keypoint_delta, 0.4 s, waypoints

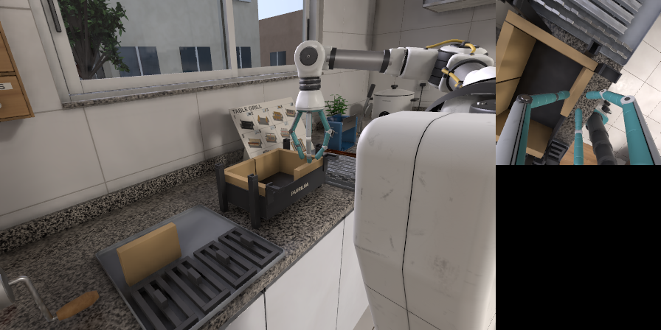R 174 273 755, 1 100 -2, 70 -2 -72, 37, tips 0 -27 199, 21 13 198, -20 12 198. Base. Camera 421, -2 35 94, 100 7 0

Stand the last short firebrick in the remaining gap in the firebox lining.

R430459450498500503505499497t500500500i502501501m497501501 B500500500
